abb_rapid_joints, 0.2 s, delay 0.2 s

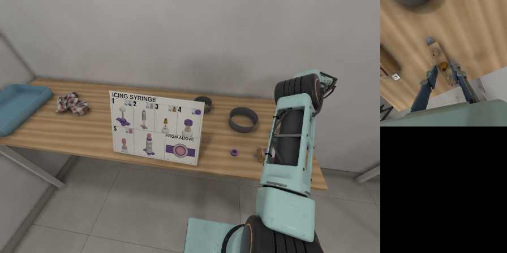R joints 10 71 -41 54 41 68 59, 622 -298 43, -1 0 -100, 97 -24 -1, 40. Torso joints 416. Base. Camera -3 146 699, 65 9 -76, 14 -99 0
MoveAbsJ [9.9,70.9,-40.5,53.7,41.5,67.6,59.5], vmax, fine, tool0;
g_MoveTo 40.0;
Set_torso [416.3];
Set_base [0.0,0.0,0.0];

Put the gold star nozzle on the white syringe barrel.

MoveAbsJ [10.0,71.3,-40.2,53.8,41.8,66.8,59.2], vmax, fine, tool0;
g_MoveTo 0.8;
Set_base [0.1,0.0,0.0];
